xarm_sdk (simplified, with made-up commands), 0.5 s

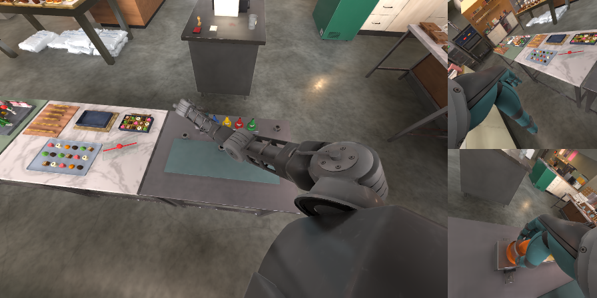R 619 -512 79, 1 -1 -100, -12 -99 1, 37, tips 11 20 124, 26 71 125, 6 73 126, -10 43 55. L 553 292 438, 0 0 -100, -100 0 0, 96, tips 15 12 123, 21 -106 124, 4 -106 125, -13 -107 122. Base. Head -60 62. Camera 193 -56 819, 24 -41 -88, -86 -50 0
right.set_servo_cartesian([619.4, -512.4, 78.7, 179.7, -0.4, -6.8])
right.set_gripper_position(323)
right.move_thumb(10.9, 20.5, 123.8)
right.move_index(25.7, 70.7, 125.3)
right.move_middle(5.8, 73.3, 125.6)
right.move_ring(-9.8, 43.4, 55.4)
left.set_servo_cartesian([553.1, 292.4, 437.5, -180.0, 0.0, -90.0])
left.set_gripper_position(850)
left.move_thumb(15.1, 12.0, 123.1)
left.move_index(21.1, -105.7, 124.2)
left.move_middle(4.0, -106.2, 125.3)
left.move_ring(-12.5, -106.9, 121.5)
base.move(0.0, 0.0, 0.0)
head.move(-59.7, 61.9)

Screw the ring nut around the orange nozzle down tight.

right.set_servo_cartesian([617.9, -511.9, 78.8, 179.9, -0.2, -7.8])
right.set_gripper_position(466)
right.move_thumb(11.9, 10.3, 123.8)
right.move_index(25.6, 81.9, 125.2)
right.move_middle(6.0, 83.2, 125.7)
right.move_ring(-9.9, 41.9, 58.4)
left.set_servo_cartesian([552.8, 292.4, 437.3, -180.0, 0.0, -90.0])
base.move(0.0, -0.1, 0.0)
